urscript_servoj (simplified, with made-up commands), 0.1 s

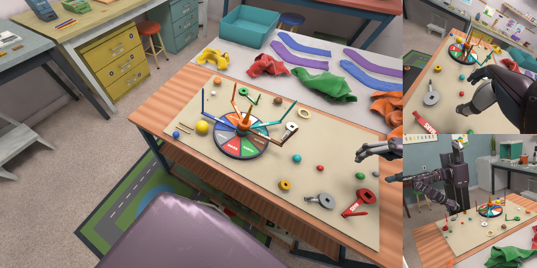R joints 99 59 -104 82 135 -75 -55, 470 -234 147, -27 6 -96, 25 97 -1, 56, tips 13 5 105, 20 73 105, 5 74 105, -8 34 55, -18 33 50. Torso joints 564. Base. Camera 107 39 515, 43 32 -85, 59 -80 0
servoj([1.7290, 1.0286, -1.8238, 1.4330, 2.3493, -1.3041, -0.9652])
rq_move(79)
set_thumb([0.013, 0.005, 0.105])
set_index([0.020, 0.073, 0.105])
set_middle([0.005, 0.074, 0.105])
set_ring([-0.008, 0.034, 0.055])
set_little([-0.018, 0.033, 0.050])
set_torso([0.564])
set_base([0.000, 0.000, 0.0000])

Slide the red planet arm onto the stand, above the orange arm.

servoj([1.7212, 1.0311, -1.8241, 1.4228, 2.3496, -1.3043, -0.9757])
set_thumb([0.013, 0.006, 0.105])
set_base([0.000, 0.000, -0.0004])
